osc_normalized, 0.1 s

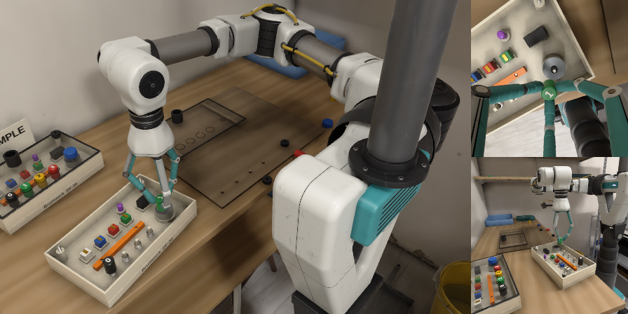R 400 60 99, 0 -1 -100, -75 -66 1, 18, tips 0 -16 199, 13 8 199, -12 7 199. Base. Camera -127 376 711, 54 -55 -64, -71 -70 0

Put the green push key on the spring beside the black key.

[-0.025, 0.133, 0.000, -0.003, 0.003, -0.082, 0.97, 0.000, 0.000, 0.000, 0.000, 0.000, 0.000, 0.000, 0.000, 0.000, 0.000, 0.000, 0.000]
